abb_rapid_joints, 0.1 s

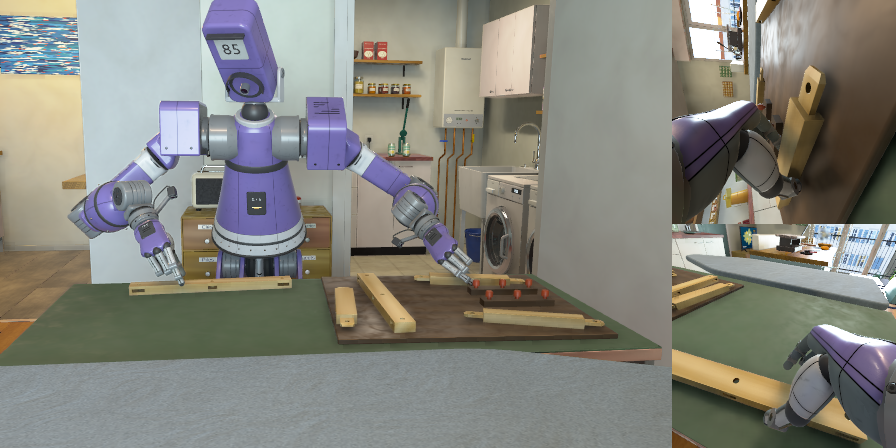R joints 29 49 -12 131 53 -65 42, 422 -149 896, -6 46 -88, 99 13 0, 40, tips 15 8 124, 15 84 126, 6 43 73, -10 40 65. L joints -2 56 16 124 5 -63 4, 417 495 884, 13 74 -66, -98 17 0, 24, tips 15 -17 125, 15 -70 126, 6 -44 74, -10 -40 66. Torso joints 421. Base. Camera 1775 82 1243, -98 8 -17, 8 100 1
T_ROB_R: MoveAbsJ [29.5,49.4,-11.9,131.4,52.6,-65.1,42.0], vmax, fine, tool0;
T_ROB_R: g_MoveTo 40.2;
T_ROB_R: Set_thumb [14.7,8.4,124.4];
T_ROB_R: Set_index [15.0,84.1,125.6];
T_ROB_R: Set_middle [6.3,43.1,73.4];
T_ROB_R: Set_ring [-9.9,40.4,65.2];
T_ROB_L: MoveAbsJ [-1.5,55.6,16.0,124.4,5.3,-62.9,4.0], vmax, fine, tool0;
T_ROB_L: g_MoveTo 24.5;
T_ROB_L: Set_thumb [14.9,-17.3,124.7];
T_ROB_L: Set_index [15.4,-69.7,125.7];
T_ROB_L: Set_middle [6.1,-43.8,74.4];
T_ROB_L: Set_ring [-10.3,-39.9,65.8];
Set_torso [421.3];
Set_base [0.0,0.0,0.0];

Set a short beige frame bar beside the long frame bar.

T_ROB_R: MoveAbsJ [36.3,51.2,-13.8,127.6,58.0,-66.1,34.8], vmax, fine, tool0;
T_ROB_R: g_MoveTo 37.8;
T_ROB_R: Set_thumb [14.6,10.6,124.4];
T_ROB_R: Set_index [15.0,83.6,125.6];
T_ROB_R: Set_middle [6.4,43.3,73.1];
T_ROB_R: Set_ring [-9.9,40.1,66.1];
T_ROB_L: MoveAbsJ [-1.5,55.6,16.0,124.3,5.3,-62.9,4.0], vmax, fine, tool0;
T_ROB_L: g_MoveTo 8.4;
T_ROB_L: Set_thumb [14.9,-23.3,124.7];
T_ROB_L: Set_index [15.4,-63.7,125.7];
T_ROB_L: Set_middle [6.1,-43.8,74.7];
T_ROB_L: Set_ring [-10.3,-39.9,65.9];
Set_base [0.0,-0.1,0.0];
